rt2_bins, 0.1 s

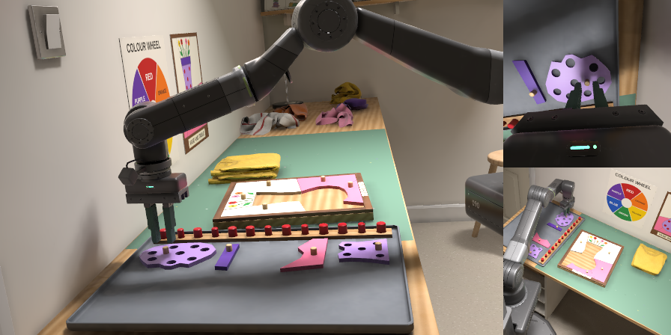R 789 -128 51, 0 0 -100, 91 -41 0, 21. Base. Camera 733 960 420, -12 -97 -23, -98 14 -10

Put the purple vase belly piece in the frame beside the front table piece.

0 128 128 122 128 128 128 206 128 128 128
